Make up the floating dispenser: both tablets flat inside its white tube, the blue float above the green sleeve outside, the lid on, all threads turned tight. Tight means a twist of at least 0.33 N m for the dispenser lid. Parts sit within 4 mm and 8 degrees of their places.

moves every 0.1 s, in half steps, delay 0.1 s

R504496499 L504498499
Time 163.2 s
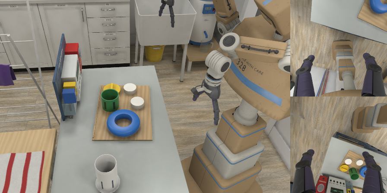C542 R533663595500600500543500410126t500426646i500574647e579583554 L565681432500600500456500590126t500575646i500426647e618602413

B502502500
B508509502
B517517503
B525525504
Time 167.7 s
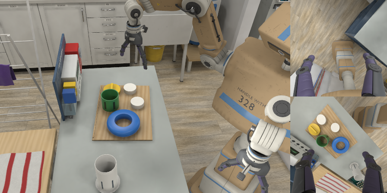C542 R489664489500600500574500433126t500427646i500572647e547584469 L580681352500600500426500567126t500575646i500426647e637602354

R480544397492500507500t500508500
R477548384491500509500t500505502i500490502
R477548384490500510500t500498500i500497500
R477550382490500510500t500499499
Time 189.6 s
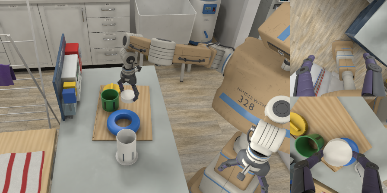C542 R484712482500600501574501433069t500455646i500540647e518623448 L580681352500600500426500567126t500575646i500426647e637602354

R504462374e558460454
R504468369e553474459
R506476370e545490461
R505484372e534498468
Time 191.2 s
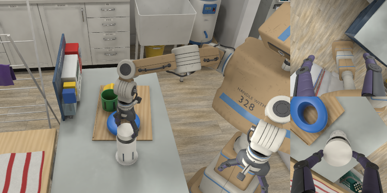C542 R484706422500600500574500433069t500455646i500540647e537618429 L580681352500600500426500567126t500575646i500426647e637602354

R507518499
R504516500
R503514502
R503512502
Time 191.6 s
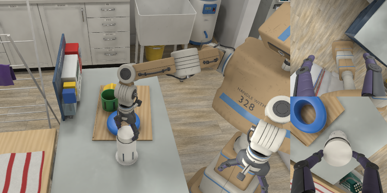C542 R485710422500600500574500433069t500455646i500540647e537620428 L580681352500600500426500567126t500575646i500426647e637602354

R504506500
R504500500
hold
hold
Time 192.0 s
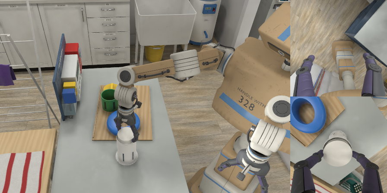C542 R485712422500600500574500433069t500455646i500540647e537622428 L580681352500600500426500567126t500575646i500426647e637602354

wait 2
Rt500505500i500492499
Rt500500499i500499500
Rt500498500i500502500
Rt500496500i500504500
Rt500490501i500513500
Rt500494500i500512500
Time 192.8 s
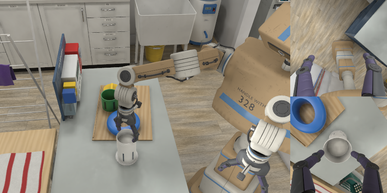C542 R485712422500600500574500433073t500452646i500542647e537621428 L580681352500600500426500567126t500575646i500426647e637602354

R503498502t500497500i500508500
hold
hold
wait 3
R498482520t500490500i500511500
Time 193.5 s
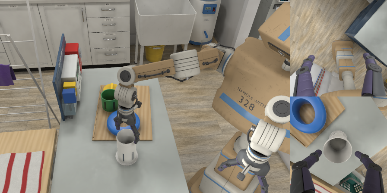C542 R485712422500600500574500433090t500446646i500552647e537622428 L580681352500600500426500567126t500575646i500426647e637602354

R488468546
R477474583
R465488616
R460504629
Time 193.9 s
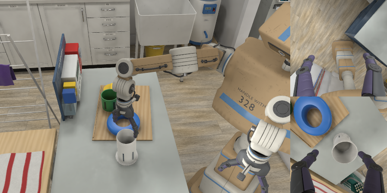C542 R482708432500600500574500433109t500437646i500562647e534619431 L580681351500600500426500567126t500575646i500426647e637602354

R460512629
R460520629
R461526627
R462528630
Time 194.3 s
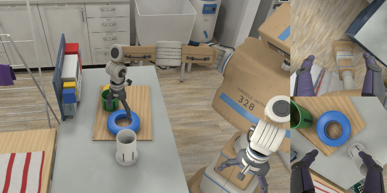C542 R473711459501600500574499433110t500436646i500563647e522622444 L580681352500600500426500567126t500575646i500426647e637602354

R461528627
R460528629
R463528624
R467524608
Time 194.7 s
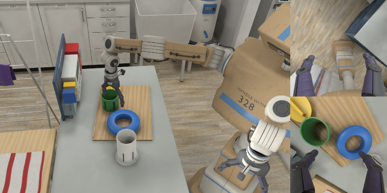C542 R463718486501600500574499433110t500436646i500563647e510629464 L580681352500600500426500567126t500575646i500426647e637602354

R475516582
R487506548
R496500519
hold
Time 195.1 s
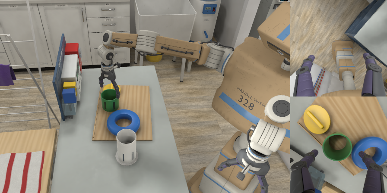C542 R458722504501600500574499433110t500436646i500563647e506635483 L580681352500600500426500567126t500575646i500426647e637602354

hold
hold
hold
R506516501
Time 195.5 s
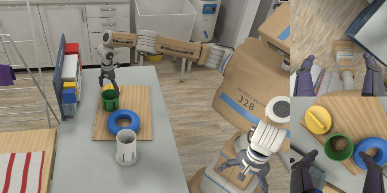C542 R457723505500600500574500433110t500436646i500563647e506635484 L580681351500600500426500567126t500575646i500426647e637602354

R505532498
R504538500
R504530500
R504516500
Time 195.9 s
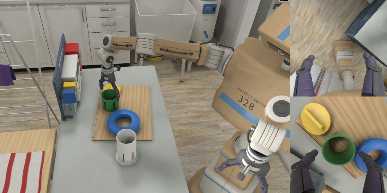C542 R457729505501600500574500433110t500436646i500563647e505639484 L580681352500600500426500567126t500575646i500426647e637602354

hold
hold
hold
hold
Rt500508500i500495500
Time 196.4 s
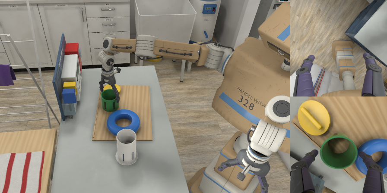C542 R457731505500600500574500433110t500436646i500563647e505640484 L580681352500600500426500567126t500575646i500426647e637602354

Rt500513500i500489500
Rt500511500
Rt500499500i500497500
Rt500508501i500483501
Rt500522500i500464498
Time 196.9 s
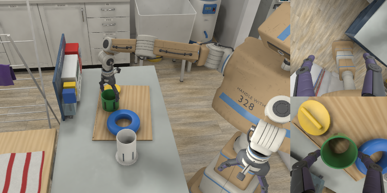C542 R457731505500600500574500433094t500446646i500556647e505640484 L580681352500600500426500567126t500575646i500426647e637602354

R505492498t500532498i500453493
R506466497t500531497
R509434491t500536495i500452490
R517408466
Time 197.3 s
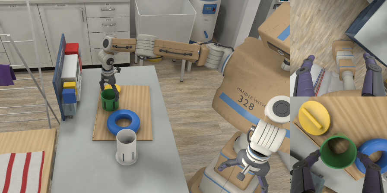C542 R457729504500600500574500433089t500446647i500552648e505639483 L580681352500600500426500567126t500575646i500426647e637602354

R525392438t500535495
R534398411t500532496i500453491
R541416394t500530496i500456492e541434415
R544432385t500528497i500460493e548444414
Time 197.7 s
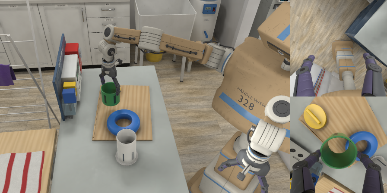C542 R460711496499600500574500433089t500447646i500552647e510624470 L580681352500600500426500567126t500575646i500426647e637602354

R545442383t500526498i500463495
R547450379t500524498i500465495
R547456375t500522498i500467496
R549460371t500521499i500468497
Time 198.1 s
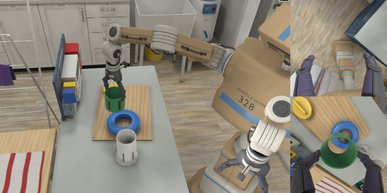C542 R469697468499600500574501433089t500447646i500553647e521613452 L580681352500600500426500567126t500575646i500426647e637602354

R548466373i500469497
R549474371t500521499
R546482377t500520499i500470497
R539496393
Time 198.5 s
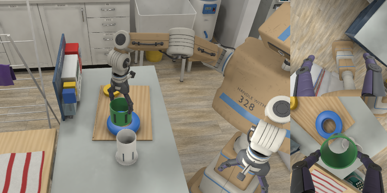C542 R479690441500600501574501433089t500447646i500553647e534609439 L580681351500600500426500567126t500575646i500426647e637602354

R531508419t500521499i500469497
R520508452
R511502481
hold
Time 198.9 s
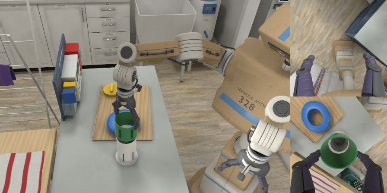C542 R484691423500600501574500433089t500447646i500553647e539610434 L580681351500600500426500567126t500575646i500426647e637602354

hold
hold
hold
hold
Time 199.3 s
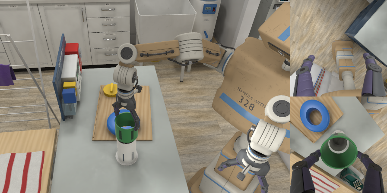C542 R485691423500600500574500433089t500447646i500553647e539610434 L580681352500600500426500567126t500575646i500426647e637602354

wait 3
R506498501
hold
hold
R503496502
R502502501
